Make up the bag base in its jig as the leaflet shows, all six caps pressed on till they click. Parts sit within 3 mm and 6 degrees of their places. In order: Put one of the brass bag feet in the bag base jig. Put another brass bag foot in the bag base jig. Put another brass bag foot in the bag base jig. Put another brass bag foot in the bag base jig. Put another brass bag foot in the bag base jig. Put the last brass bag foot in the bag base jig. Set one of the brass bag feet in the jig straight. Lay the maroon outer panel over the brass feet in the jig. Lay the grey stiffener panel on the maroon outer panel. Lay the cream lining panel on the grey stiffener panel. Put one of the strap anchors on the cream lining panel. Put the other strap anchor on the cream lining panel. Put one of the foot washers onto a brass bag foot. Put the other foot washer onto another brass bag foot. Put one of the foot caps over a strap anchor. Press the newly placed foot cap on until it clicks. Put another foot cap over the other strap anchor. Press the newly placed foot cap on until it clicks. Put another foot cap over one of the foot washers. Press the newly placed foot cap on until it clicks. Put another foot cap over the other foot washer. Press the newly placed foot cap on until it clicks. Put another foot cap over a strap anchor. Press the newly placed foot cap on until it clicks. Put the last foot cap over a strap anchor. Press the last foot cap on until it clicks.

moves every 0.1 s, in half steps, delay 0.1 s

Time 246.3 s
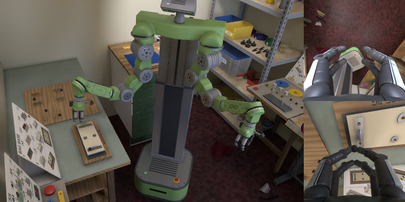C538 R396779563484598494537501407011t518487647i518514646m482506644r482493644e466752602 L640773516500600500428500430040t518528647i518472646m482472646r482528646e599737577

R505498480498488501500
R504500493
R502498499
hold
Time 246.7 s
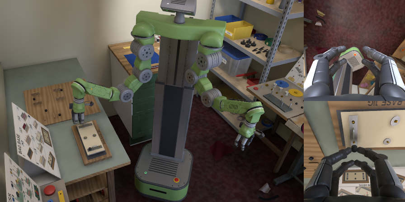C538 R397779559484598493544500410011t518487647i518514646m482506644r482493644e466751600 L640773517500600500428500430040t518528647i518472646m482472646r482528646e599737577

hold
R499510502
R499522502
R499524502
R499520502
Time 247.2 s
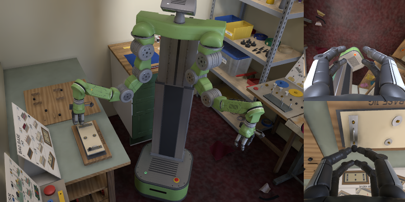C538 R397782559484598493544500410011t518487647i518514646m482506644r482493644e466752601 L640774517500600500428500430040t518528647i518472646m482472646r482528646e599737577

R501512502
hold
hold
hold
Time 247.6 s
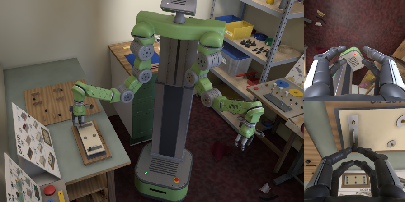C538 R396785559484598492544500410011t518487647i518514646m482506644r482493644e466754601 L640773517500600500428500430040t518528647i518472646m482472646r482528646e599737577

R501504502
R501510502
R501512502
R501510502
R501506502
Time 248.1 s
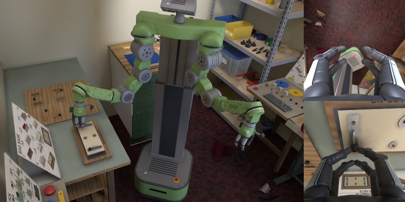C538 R396786559484598492544500410011t518487647i518514646m482506644r482493644e467754601 L640773517500600500428500430040t518528647i518472646m482472646r482528646e599737577

R501504504t500507498i500492498m500497499r500503499
Rt500502499i500497499m500499499r500501499
Rt500499500i500500499m500501500r500499500
Rt500498500i500501500
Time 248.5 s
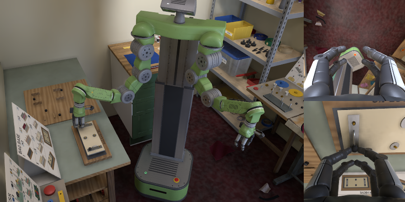C538 R396787559484598492544500410011t518487647i518515647m482506644r482493644e467755601 L640773517500600500428500430040t518528647i518472646m482472646r482528646e599737577

Rt500498500i500502500m500502500r500498500
Rt500498500i500502500m500503500r500497500
Rt500495500i500505500m500508501r500493501
Rm500509502r500491502
